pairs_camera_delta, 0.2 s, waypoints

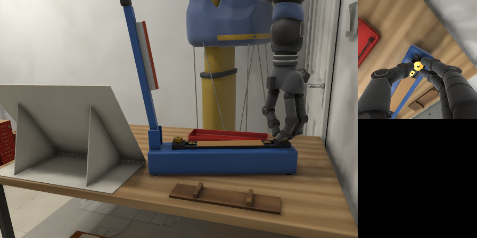R 278 34 754, 4 96 27, 37 24 -90, 13, tips 0 -19 176, 15 17 178, -15 16 178. Base. Camera 356, -4 -96 -27

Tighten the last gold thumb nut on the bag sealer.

position x=+1 y=-1 z=+1 rotation rx=+1.1 ry=+22.1 rz=+6.2 grip=-13 thumb thumb_x=+0 thumb_y=+12 thumb_z=-5 index index_x=+0 index_y=-10 index_z=-4 middle middle_x=+0 middle_y=-8 middle_z=-3 | base forward=+0 left=+0 turn_left=+0.0
